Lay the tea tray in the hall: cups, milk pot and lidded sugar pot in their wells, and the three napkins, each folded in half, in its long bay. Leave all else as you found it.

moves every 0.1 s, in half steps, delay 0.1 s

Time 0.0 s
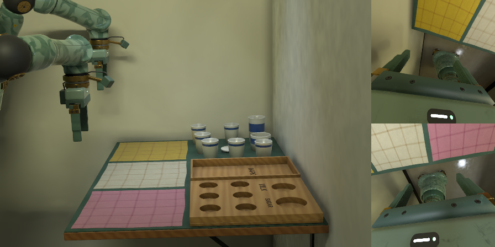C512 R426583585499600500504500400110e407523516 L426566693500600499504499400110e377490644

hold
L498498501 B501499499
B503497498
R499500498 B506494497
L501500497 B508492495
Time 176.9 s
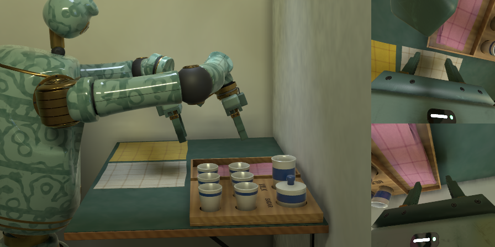C512 R537597622533595498501502600062e501546555 L492597623526596497498497400062e461552694

R455500500503500501500 L455500500
R459500498 L458498501
R463500498 L463500498
R470500497 L470500497501500502500
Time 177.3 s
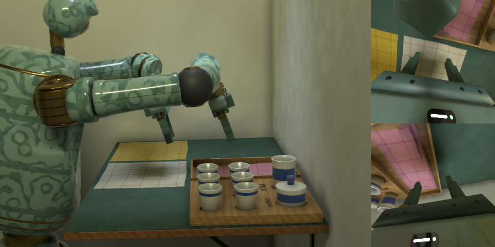C512 R527597622533595500501500600062e502547550 L483597623526596499499499400062e461547695

R478500500 L478498500
R487498500 L486498498
R494498501 L493500499
hold
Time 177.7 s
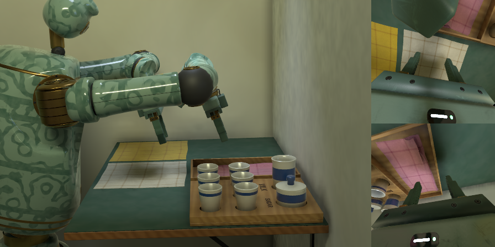C512 R524597622532595500501500600062e502547550 L479597622526597499498500400062e460546694

hold
hold
B496501500
B486503500
B471507500
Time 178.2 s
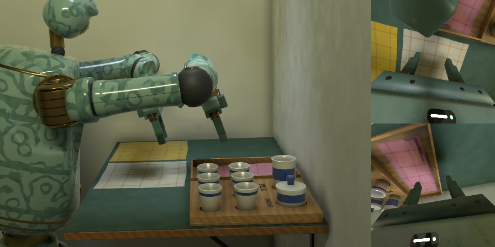C512 R523598622532595500501500600062e501547550 L478597622525597499499500400062e460546694

B458510500
B449513499
B446513500
B448512501
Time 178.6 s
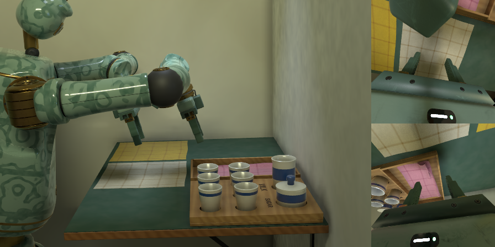C512 R500597620532595500501500600062e478547549 L456597621525597499499500400062e437546693

B457509501
B468507500
B483504500
hold
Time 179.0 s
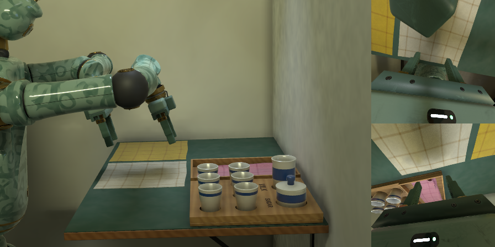C512 R485597619532595500501500600062e465547548 L441597620526597500499500400062e423546692

hold
hold
hold
hold
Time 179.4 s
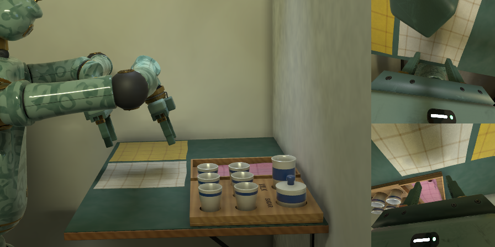C512 R486598620532595500501500600062e464547548 L441597620525597500499500400062e422546692

hold
hold
R497504499 L498504501
R497512499 L497512499
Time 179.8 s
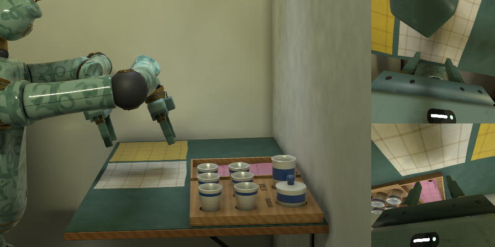C512 R486598620532595500501500600062e463547548 L441597620526597500499500400062e422546692

R500524500 L499526498
R502536499 L498536501
R499542498 L498540501
R499544498 L498544501
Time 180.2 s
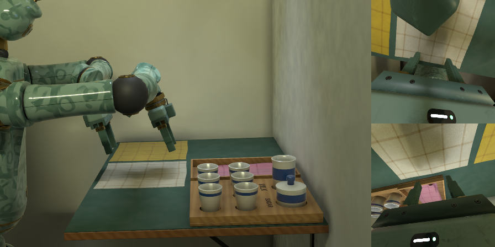C512 R486605619532595500501500600062e464551548 L441605620525597500499500400062e422552692

R499546498 L497546499e500544500
R499548498 L498546501
R499544498499500498500 L500544500
R499538498 L500538500
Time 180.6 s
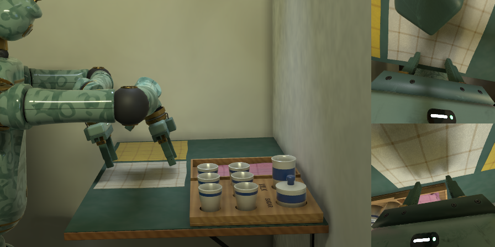C512 R486614619532595499501500600062e464556547 L441614620525597500499500400062e422559692

R497526499 L497528499
R500516500 L498516501
R500508500 L498508501
hold
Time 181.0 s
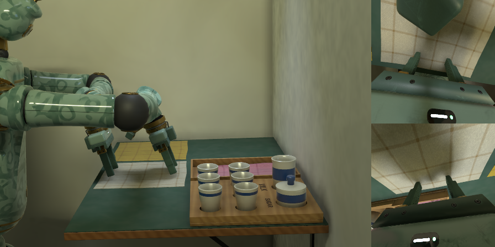C512 R486620619533594499501501600062e464560548 L441619620525597500499500400062e422564692

hold
L499498498
hold
R500500500 L500500500
R500502500 L500502500
R500504500 L500504500
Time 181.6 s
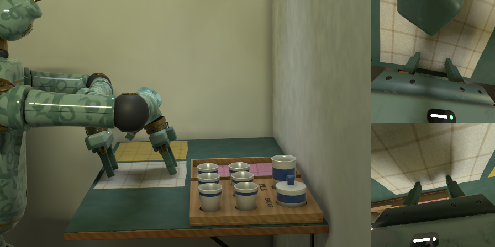C512 R486620619533594499501501600062e464560548 L441620620526597500499500400062e422564692

R500504500 L500504500
R502504499 L500504500
R502504499500502500500 L500504500
R502506499 L500506500
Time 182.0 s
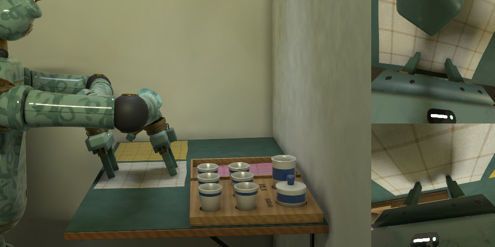C512 R486621619533594499501501600062e463561548 L441621620526597500499500400062e422565692

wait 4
R502504499 L500504500
hold
hold
R500504500500500500500
L500504500500500500500
R502504499
hold
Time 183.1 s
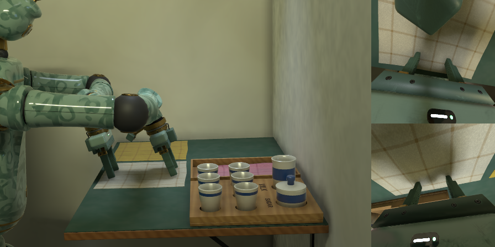C512 R486621619533595499502501600062e463561548 L441621620526597499499500400062e421565693

L500506500
R502506499
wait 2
R502506499500500500494 L500504500500500500493
R502504499
L500506500
